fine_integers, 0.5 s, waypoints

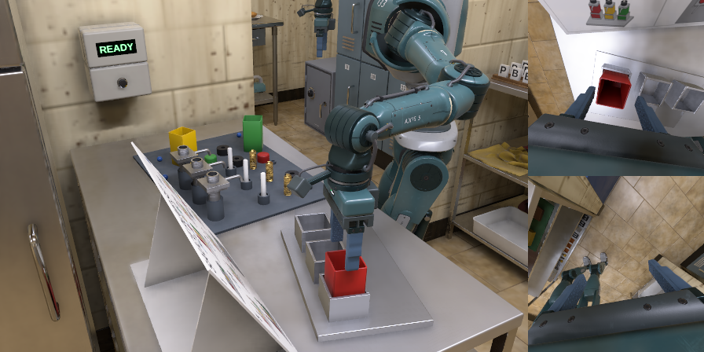R 332 -380 1088, 0 0 -100, 0 -100 0, 110. L 139 770 1015, 0 0 -100, 39 -92 0, 71. Base. Camera 102 1427 1475, 22 -87 -45, -97 -24 -2
33193,-37973,108801,-31414,-6,-6,11000,13924,76954,101503,-30753,-6197,4,7110,0,0,0

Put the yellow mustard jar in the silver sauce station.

33201,-37971,108795,-31411,-4,-4,11000,27394,62751,103338,-30076,-9087,-20,7751,-18,15,1
